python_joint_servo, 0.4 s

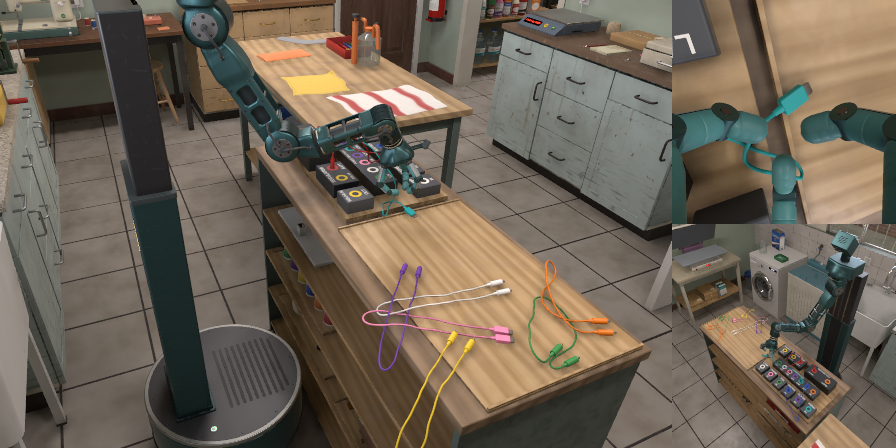R joints 22 22 88 27 -86 105, 548 -172 948, 15 -28 -95, -65 -75 12, 28, tips 0 -22 137, 19 11 137, -19 11 137. Torso joints 783. Base. Camera -180 -1329 1717, 34 77 -54, 92 -40 1
arm.servo_j([0.389, 0.390, 1.544, 0.463, -1.492, 1.837])
arm.gripper.move(0.028)
arm.move_thumb(0.000, -0.022, 0.137)
arm.move_index(0.019, 0.011, 0.137)
arm.move_middle(-0.019, 0.011, 0.137)
torso.move(0.783)
base.move(0.000, 0.000, 0.000)

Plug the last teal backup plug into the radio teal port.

arm.servo_j([0.404, 0.395, 1.524, 0.482, -1.465, 1.885])
arm.move_thumb(0.000, -0.023, 0.137)
arm.move_index(0.020, 0.011, 0.137)
